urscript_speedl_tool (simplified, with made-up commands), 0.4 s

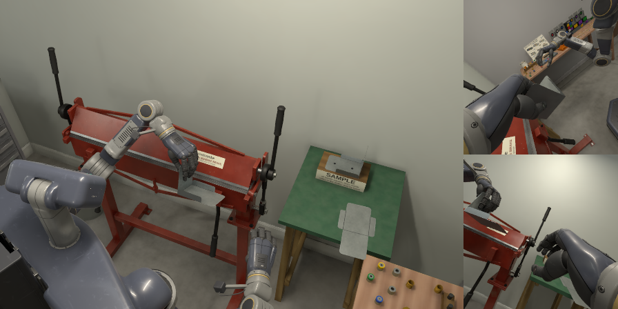R 65 1026 696, -6 61 79, 23 -76 61, 31, tips 15 24 124, 21 70 125, 4 70 125, -12 69 122, -28 72 109. L -150 971 915, 16 95 -28, -76 30 57, 0, tips 16 -44 123, 25 -55 127, 4 -51 127, -12 -49 121, -28 -49 109. Base. Camera 1945, 0 69 72, 100 0 0

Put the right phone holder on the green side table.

right: speedl(in_tool([-0.003, -0.002, -0.002, -0.01, 0.00, 0.01]), a=5)
right: rq_move(173)
right: set_thumb([0.000, 0.000, 0.000])
right: set_index([0.000, 0.000, 0.000])
right: set_middle([0.000, 0.000, 0.000])
right: set_ring([0.000, 0.000, 0.000])
right: set_little([0.000, 0.000, 0.000])
left: speedl(in_tool([0.002, -0.005, 0.000, 0.00, 0.00, 0.00]), a=5)
left: rq_move(255)
left: set_thumb([0.004, -0.002, 0.000])
left: set_index([-0.001, 0.000, -0.002])
left: set_middle([0.000, 0.000, 0.000])
left: set_ring([0.000, 0.000, 0.000])
left: set_little([0.000, 0.000, 0.000])
set_base([0.045, -0.197, -0.403])
